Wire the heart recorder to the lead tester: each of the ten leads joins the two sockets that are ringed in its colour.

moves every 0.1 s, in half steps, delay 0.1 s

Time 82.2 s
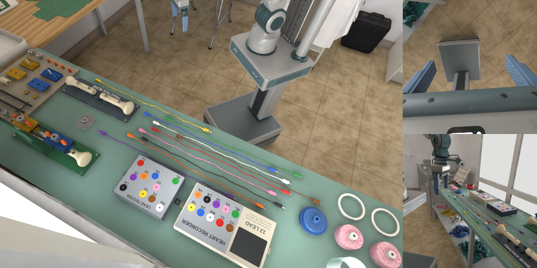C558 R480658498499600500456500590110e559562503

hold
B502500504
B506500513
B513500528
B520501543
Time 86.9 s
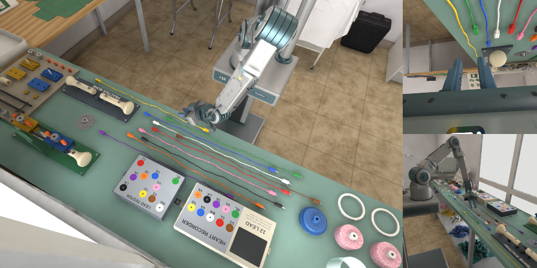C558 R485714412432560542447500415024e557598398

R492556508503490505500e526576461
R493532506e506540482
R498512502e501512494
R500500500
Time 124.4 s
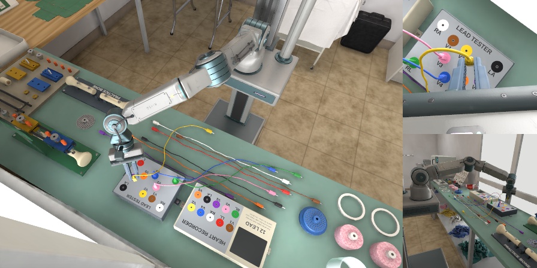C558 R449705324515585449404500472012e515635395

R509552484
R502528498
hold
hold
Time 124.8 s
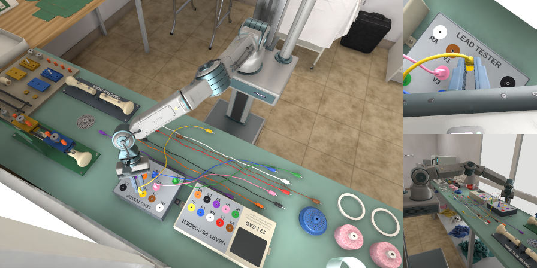C558 R451714320515584448404500473012e515640394

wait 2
R502502502
R506506501
R504508499
R502510500
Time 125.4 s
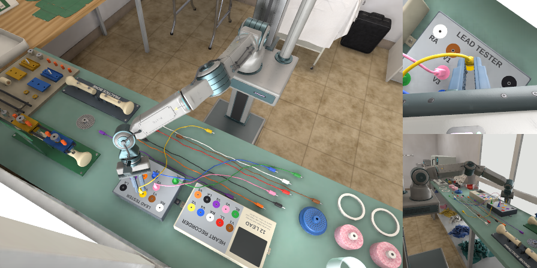C558 R452715320514584448404500473012e515640394

R500510502
R500512502
R500514500
R498514500
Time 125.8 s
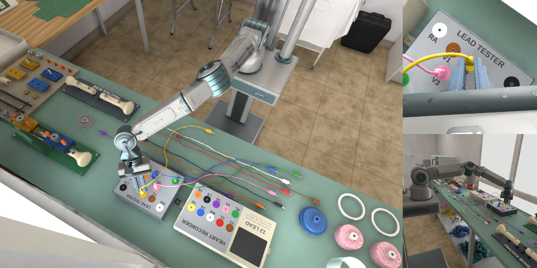C558 R452717320514584448404500473012e515641394

R500510500
hold
R500506500
hold
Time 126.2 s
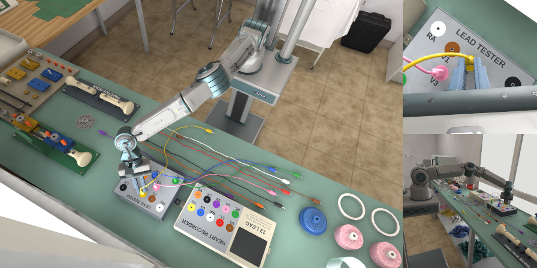C558 R452719320515584447404500473012e515642394

R500506500
R500512500
R500522500
R500528500
R500532500
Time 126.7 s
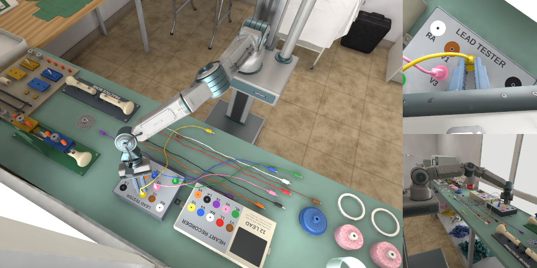C558 R452719320515583447404500473012e514643394

R500528500
R500522500
R500510500
R500498500
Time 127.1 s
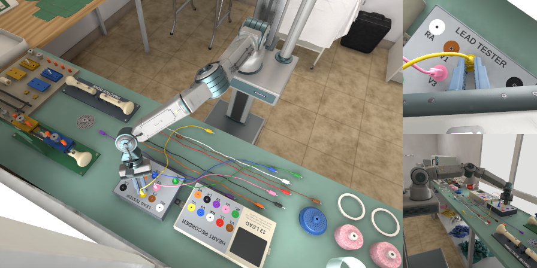C558 R452720320515583447404500473012e514643394

R500496500
hold
hold
R500496500500500500510
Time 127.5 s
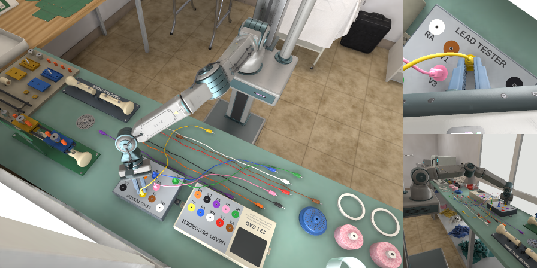C558 R452720320514584448404500473012e515643394

hold
hold
hold
R499486506
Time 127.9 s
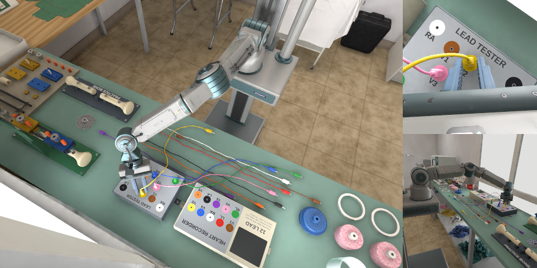C558 R452720320514584448404500473022e515642394

R496460517
R493428526504498501500
R491402533515498503500
R490384531524500507500
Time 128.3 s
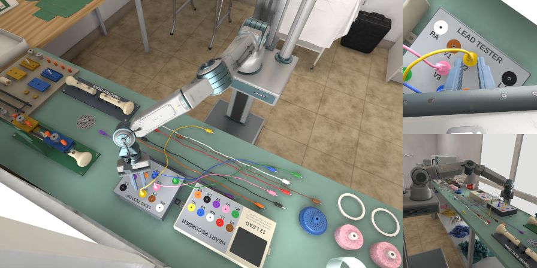C558 R451709324514585450404500473022e517633394

R493378522531500510500
R498384511530500508500
R498396502526500506500
R500426500515500505500
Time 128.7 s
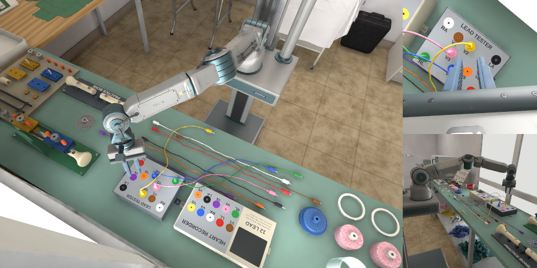C558 R450685328509594468404500473022e516626397

R500464498507500503500
hold
R500502500
hold
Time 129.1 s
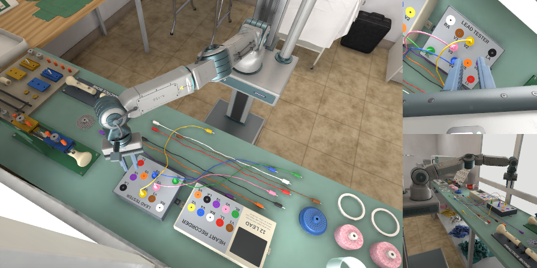C558 R449677328507596473404500473022e515626398

hold
R500500498
R498500498498498500500
R493500497494496501500
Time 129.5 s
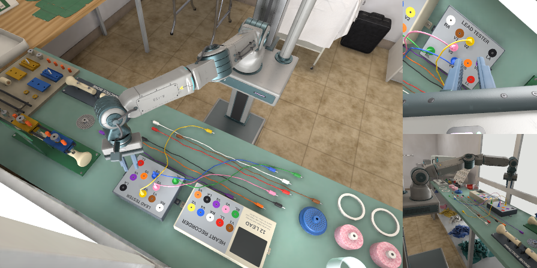C558 R449677328507596473404500473022e515626398

R490500494488494503500
R484500491484492503500
R479500490481490506500
R473502490477490509500e504496499
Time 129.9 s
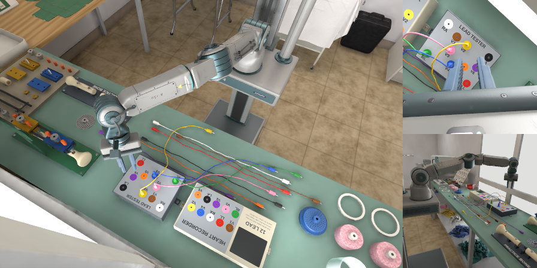C558 R447677326507593465405495468022e515625398

R469500490474488512500e506494499
R461500492473488516500
R454500496472490521500
R448502503471494525500
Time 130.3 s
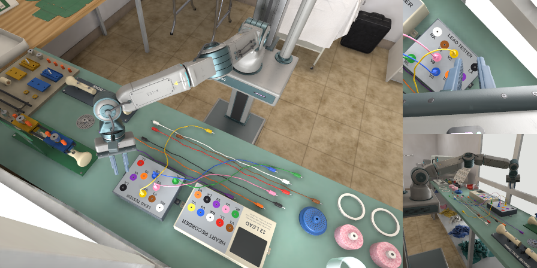C558 R440678324502586448410479463022e515623398

R443502511474496530500
R437504520477498536500
R429510530482502541500
R424516544487508544500e502480508
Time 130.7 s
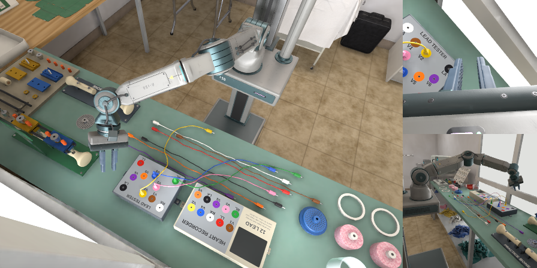C558 R427678327485573433419453467022e516620399

R425526558496514546500e498476511
R427538569508518545500e495476515
R436548574520518545500e489478517
R451552572527518539500e488478519
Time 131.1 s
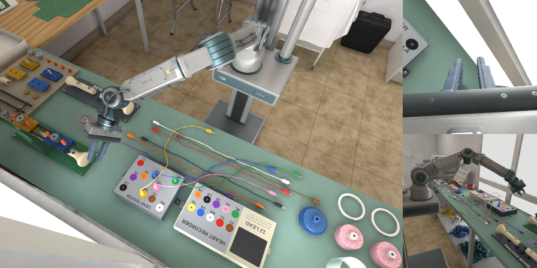C558 R411685340456563436435428474022e514615402

R467550571534518533500e486478521
R483548569541516528500e487478523
R499544568546514523500e487478523
R513540567549512516500e487476523
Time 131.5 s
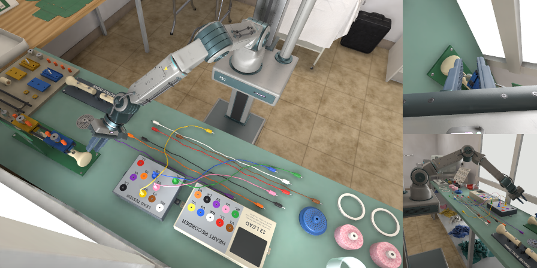C558 R405696354435564459449423461022e512610407

R525538566551510509500e487478523
R535528564552506505500e487478523
R546524561553504500500e489478525
R551514556553500498500e489478525
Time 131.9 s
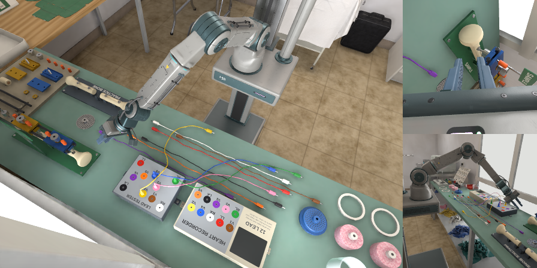C558 R410702366429569485451436441022e510607410

R554510551550498495500e491482523
R553502546547498492500e492484520
R552496542543498490500e494486518
R549492536539496489500e495486515
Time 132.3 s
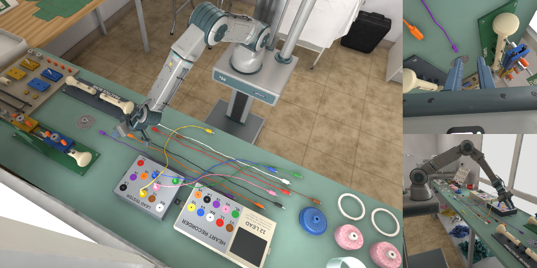C558 R421705377431572510450463422022e509603415

R546490533535496490500e497488513
R541488526531496491500e496490511
R533488519525496490500e498492509
R526490517521496491500e497494507
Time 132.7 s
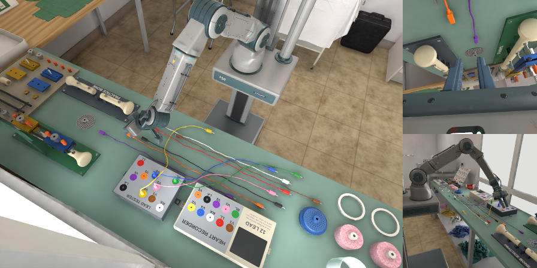C558 R432702384436571528451490413022e508599418

R521494512515498495500e499496504
R512496508e498498502
R505498503504500499500
hold
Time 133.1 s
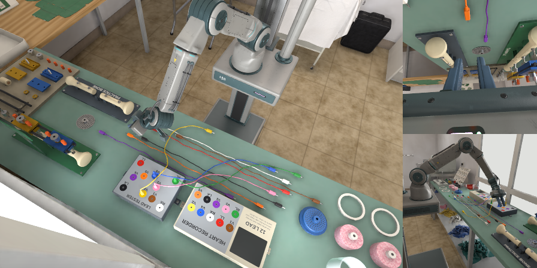C558 R435701387438571533452499412022e508599419

hold
R505530497501500506500
R513564493505500513500
R514596489511500522500
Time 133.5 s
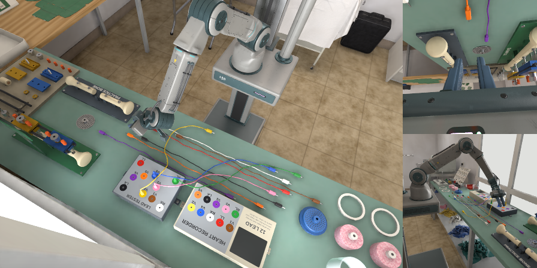C558 R436705387436569534452500412022e508603415

R508604492514500528500
R502594500511500520500
R497572503504500509500
R495538505
